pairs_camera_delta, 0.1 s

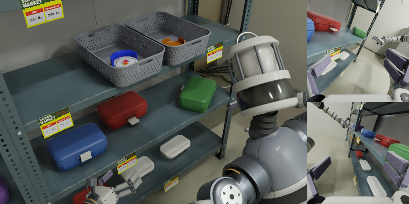R 364 73 1230, -92 30 -26, -40 -73 56, 120. L -98 248 968, 53 -46 71, 78 -5 -62, 120. Camera 834, -2 -80 -60

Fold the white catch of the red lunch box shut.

R: position x=-21 y=+1 z=-7 rotation rx=+3.0 ry=+0.1 rz=-0.3 grip=-14 | L: position x=-1 y=-17 z=+14 rotation rx=+0.3 ry=-1.2 rz=-1.7 grip=-40
